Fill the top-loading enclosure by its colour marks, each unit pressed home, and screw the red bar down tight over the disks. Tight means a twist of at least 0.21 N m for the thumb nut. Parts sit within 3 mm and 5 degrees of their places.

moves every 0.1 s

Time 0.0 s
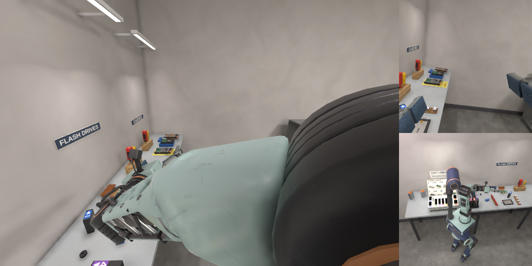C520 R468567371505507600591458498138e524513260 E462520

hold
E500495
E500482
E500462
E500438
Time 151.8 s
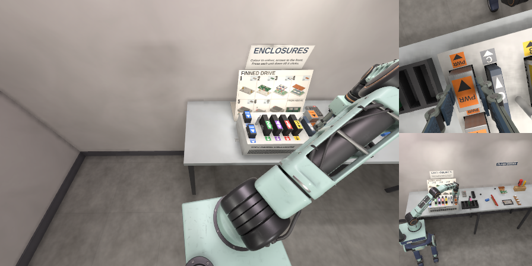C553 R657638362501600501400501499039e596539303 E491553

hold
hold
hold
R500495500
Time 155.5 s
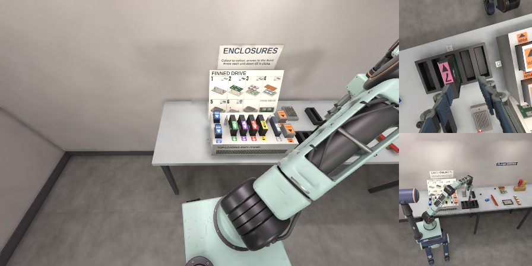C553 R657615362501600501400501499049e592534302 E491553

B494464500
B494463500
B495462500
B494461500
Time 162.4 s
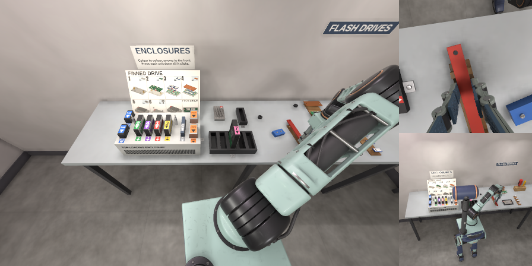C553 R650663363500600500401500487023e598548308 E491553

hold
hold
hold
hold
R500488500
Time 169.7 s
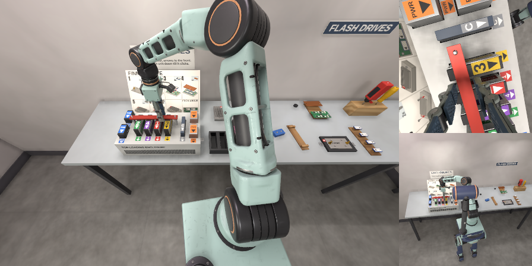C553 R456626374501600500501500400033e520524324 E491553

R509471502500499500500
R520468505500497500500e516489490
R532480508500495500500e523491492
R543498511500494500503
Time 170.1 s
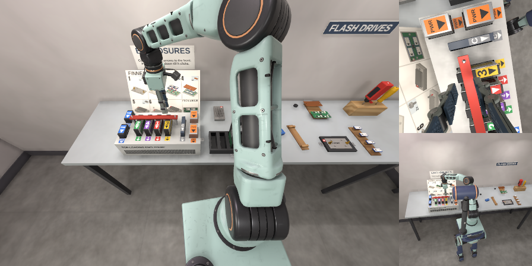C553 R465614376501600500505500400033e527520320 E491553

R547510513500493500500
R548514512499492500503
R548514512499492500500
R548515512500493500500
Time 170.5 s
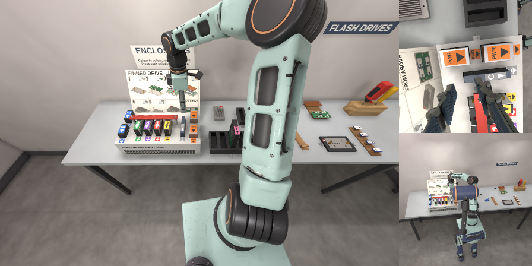C553 R486620382500600500517500401037e538519319 E491553

R548515512500493500500
R548514512500493500503
R547514512500493499500
R548514512500493499500
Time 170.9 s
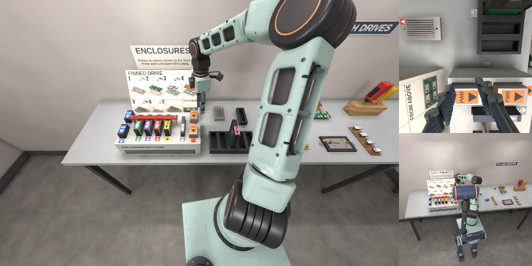C553 R507626387500600500527500404040e548520319 E491553

R547514512500493500500e525509502
R548514513500493500500e527511503
R547514512500493500500
R548515512501492500503
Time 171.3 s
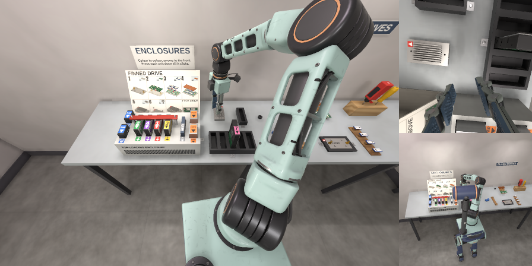C553 R528632393500600499538499407040e559525320 E491553

R548514513501492500500
R548514513500493499504
R547514512500493499500
R547514512500493500500
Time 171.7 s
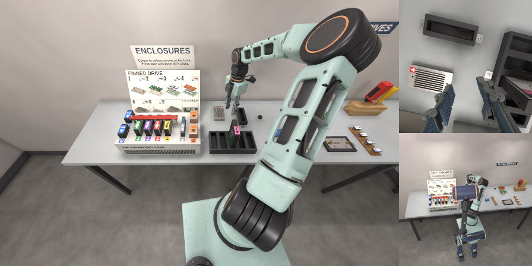C553 R550639398500600500549500413044e569531321 E491553

R547514512500493500500
R548515512501493500503
R548514512501493500500e523523503
R548514513500493499500
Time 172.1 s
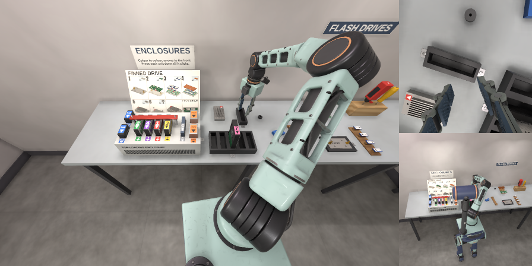C553 R571645404499600500558500418047e579541323 E491553

R548515513500493499500
R548515513501493500500
R547514512501493500500
R542513511501493499503
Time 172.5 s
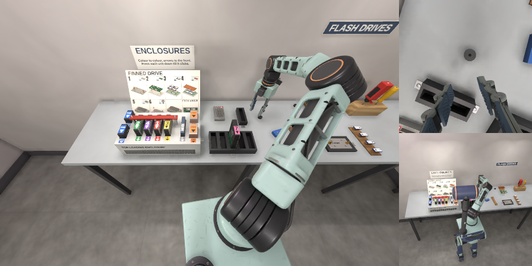C553 R592651409499600500566500425047e585553327 E491553

R533510509500495499500
R523507506500497500500
R512504504501498499500
R505501502
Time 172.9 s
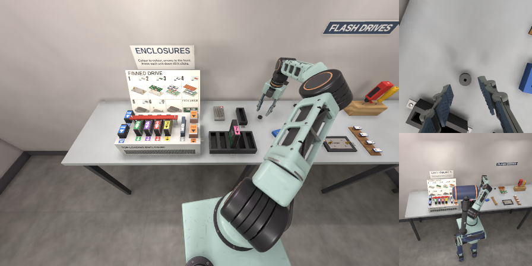C553 R603655412499600500571500429050e587561329 E491553

hold
R500500500500500500500
hold
hold
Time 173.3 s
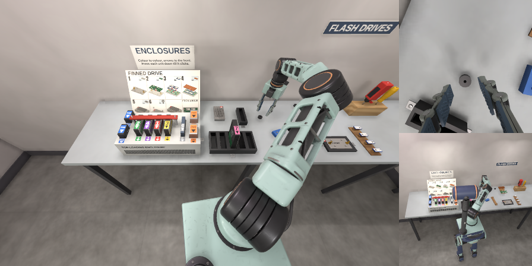C553 R603655412500600500571500430050e587561329 E491553

R499505500
R498513500
R498519500
R499519500
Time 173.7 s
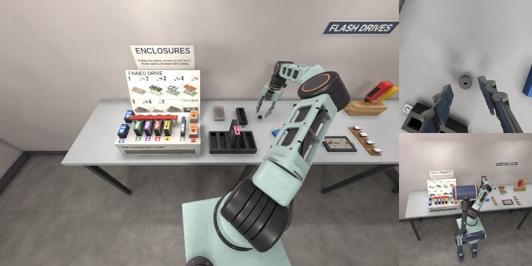C553 R603660412500600500571500429050e587563330 E491553

R499516500
R499514500
R500509500
hold
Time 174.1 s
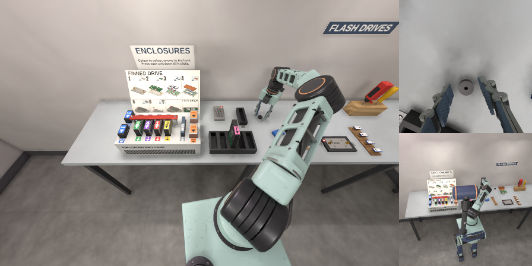C553 R602666412500600500571500430050e588566331 E491553

hold
R500500500500500500460
R500500500500500500460
R500500500500500500460
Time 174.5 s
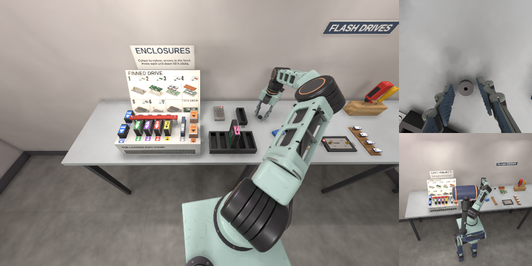C553 R603666412500600500571500430039e588566331 E491553

R500500500500500500460
R500500500500500500467
hold
hold
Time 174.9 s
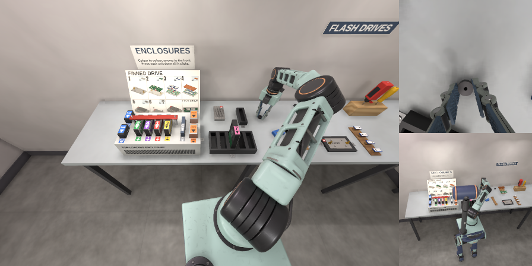C553 R603666412500600500571500430026e588566331 E491553

hold
hold
hold
R500488500
R500475500
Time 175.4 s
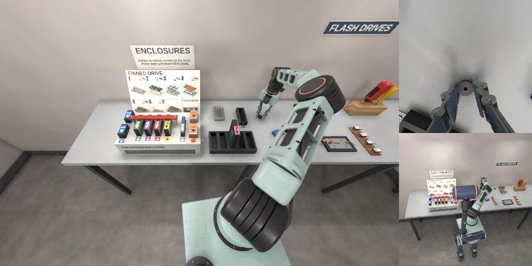C553 R602664412500600500571500430026e588565330 E491553

R498461500e499482494
R493456499500499500500e498478492
R479461496500495500500
R463472492499491500500
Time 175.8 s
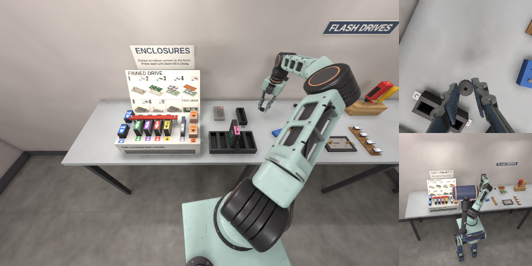C553 R598647411500600501573500432026e586555326 E491553

R455482491499489500500
R451488490500487501500
R451490489500487501500
R450490490499488500500
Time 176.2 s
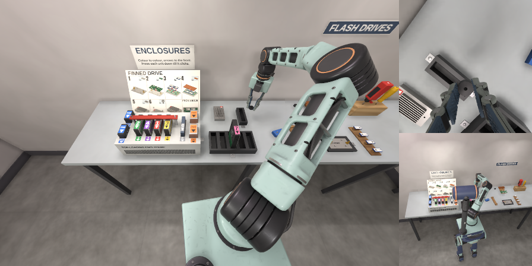C553 R577641407500600501585500447026e582543323 E491553

R450490490499488500500e488485498
R451490490500488501500
R451490490500488501500
R449490490500488501500
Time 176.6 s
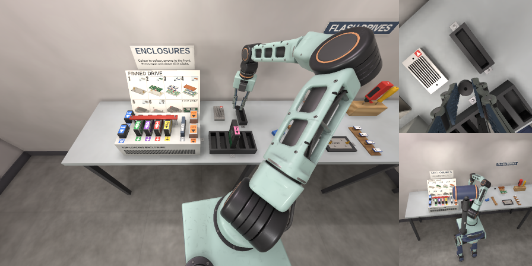C553 R555636402500600501593500463026e575536322 E491553

R450490490499488501500
R451490490499488500500
R450490490500487500500
R451490490500488501500e485495504
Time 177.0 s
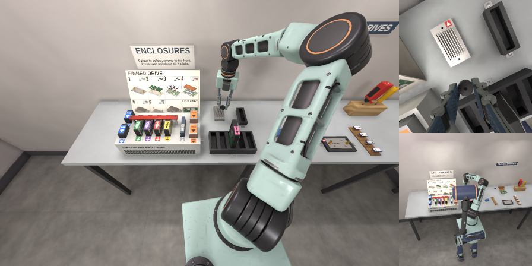C553 R533632398501600500598499481026e568532323 E491553

R450490490500488501500e485497505
R451490491500488500500e483497506
R450490490500488500500
R451490490499488501500
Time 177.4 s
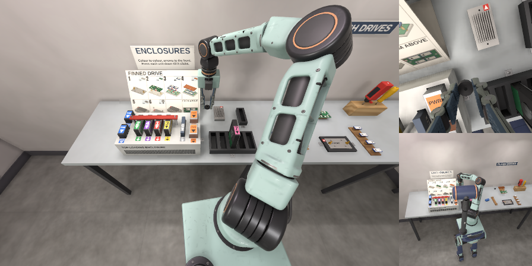C553 R511628393501600501600499500026e560530325 E491553

R450490490499488501500
R450490489500487501500
R451490490501488500500
R451490490500488500500
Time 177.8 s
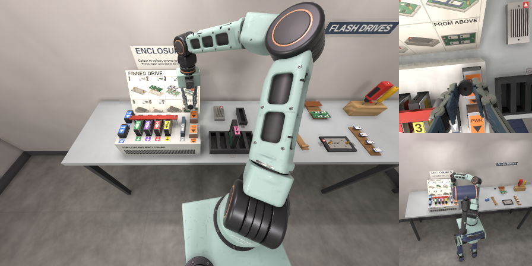C553 R488623389500600501598500519026e549530329 E491553

R451491490500488501500
R451491491500488501500
R451490491500488500500e471509510
R450490490500488500500e469510510
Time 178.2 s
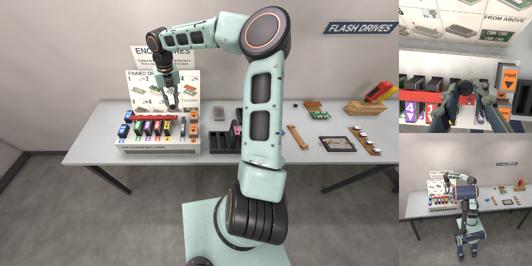C553 R467619384500600500593500537026e536533333 E491553

R450490490500488501500e467509507
R451490490500488501500e465510505
R450491490501488500500e463512504
R451491490501488500500
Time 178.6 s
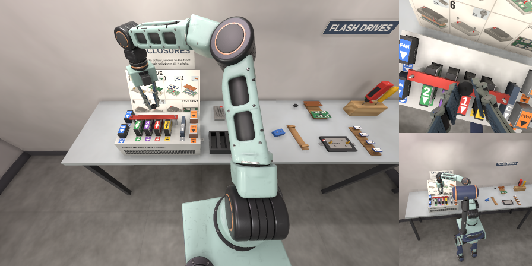C553 R445614379500600500585500553026e520538336 E491553

R450490490500488501500
R451492490500488501500
R457503492501489500500
R465514493501491500500
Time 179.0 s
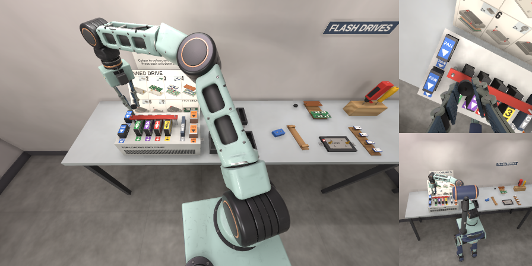C553 R424612375500600500573500568026e502544335 E491553

R480520496
R494518499
R500510500
R500503500500500501500
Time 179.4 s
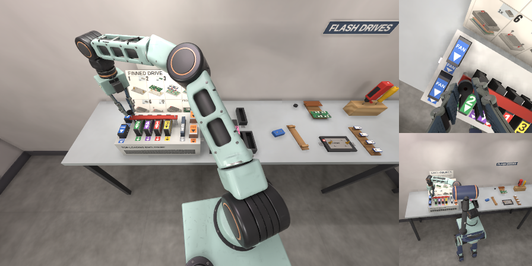C553 R418619374500600500571500571026e497548335 E491553

hold
hold
hold
R500502500
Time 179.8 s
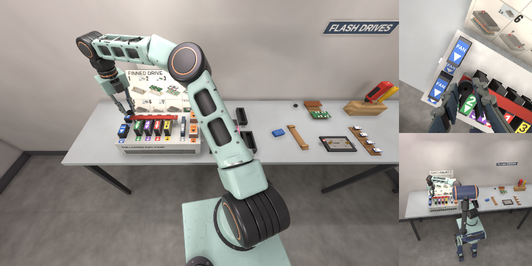C553 R418619374499600500571500571026e498548335 E491553

R500505499
R500506499
R500505500
R501505500
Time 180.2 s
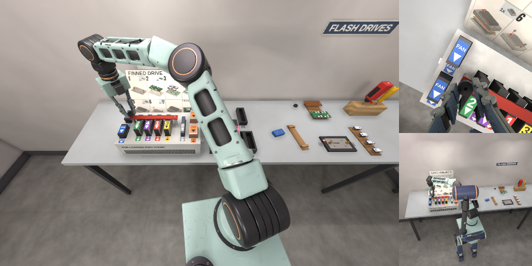C553 R418621374499600500571500571026e498549336 E491553

R501505500
R500506500
R499504500
hold
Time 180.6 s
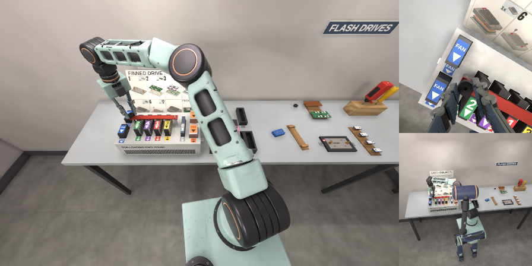C553 R418623374499600500571500571026e498549336 E491553

hold
R500501500500524500500
R500500500500549500500e498496497
R500500500500558500500
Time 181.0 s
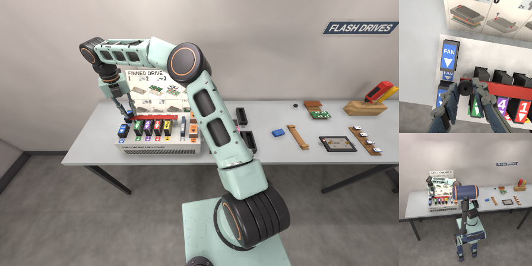C553 R418623374499600500595500531026e498548335 E491553

R500500500500559500500
R500500500500559500500
R500500500500558500500
R500500500500559500500
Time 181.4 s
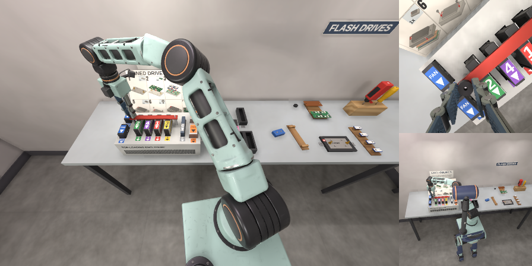C553 R419623374500600500583500444026e496545332 E491553

R500500500500559500500e497494494
R500500500500558500500
R500500500500559500500
R500500500500559500500
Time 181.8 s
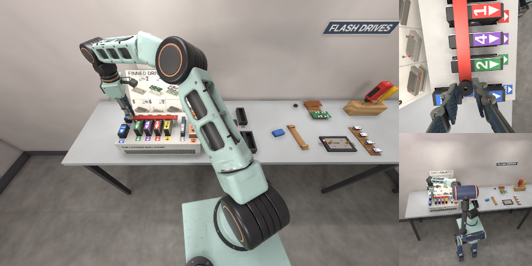C553 R419623374499600500509500400026e493542329 E491553

R500500500500559500500
R499500500500558500500
R500501500500558500500e495496494
R500501500500560500500
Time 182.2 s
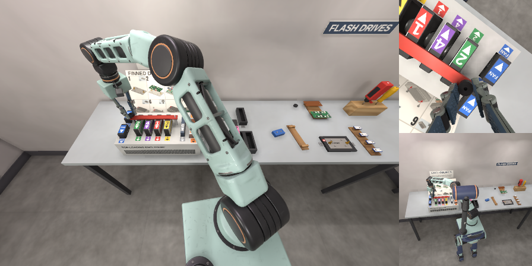C553 R418623374499600500428499430026e491540326 E491553

R500501501500560500500
R500501501500559500500
R500501501500559500500
R500501501500558500500e494497494
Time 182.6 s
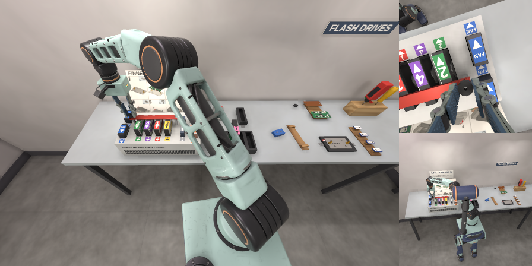C553 R418623374499600500401499514026e488538322 E491553

R500501501500559500500
R500501501500558500500
R501501501500559499500
R501501501500559499500
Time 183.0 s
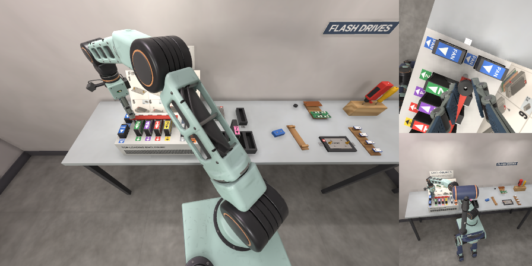C553 R418623374499600500449499586026e485536318 E491553

R501501500500559499500
R501501500500558499500e494500494
R501501500500550499510
R501501500500509499500
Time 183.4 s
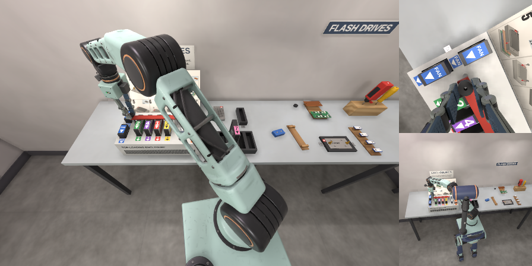C553 R418623374499600501521500598028e482536315 E491553

R501501500500465500500
R500500500500444500500
R500499500500441500500
R499500500500442500500
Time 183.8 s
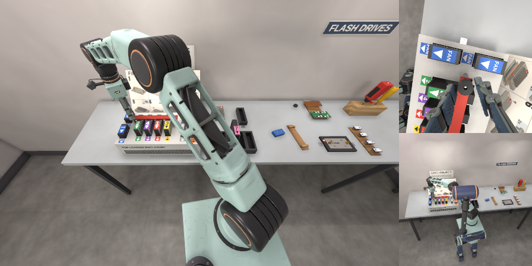C553 R419623374499600501443499582036e485536318 E491553

R500500500500442500500
R499500499500441500500
R500500500500440500500
R500500500500441500500e508505512
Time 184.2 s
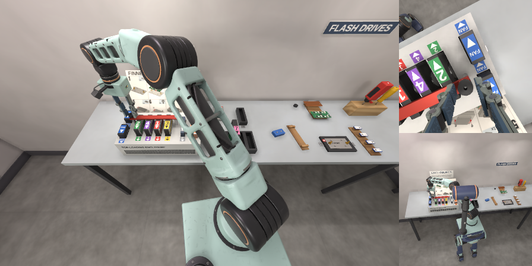C553 R418623374499600501400499508036e488537321 E491553

R500500500500441499500
R500500500500440499500
R499500500499441500500
R500500500499442500500
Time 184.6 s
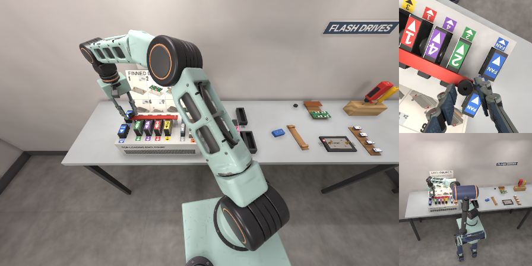C553 R418623374499600500432500427036e490539325 E491553

R500500500500441500500
R500500500500442500500
R500500500500442500500
R500500500500440500500e508507510
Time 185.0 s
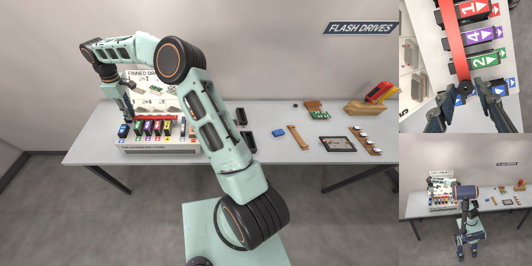C553 R418623374500600500516500401036e493541328 E491553

R500500500500442500500
R500500500500442500500
R500500500500441500500
R500500500500441500500
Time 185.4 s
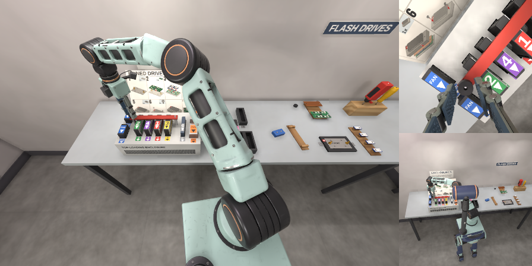C553 R419623374499600500587501450036e496544332 E491553

R500500500500441500500
R499500500500441500500e505510508
R500500500500441500500
R500501500500442500500
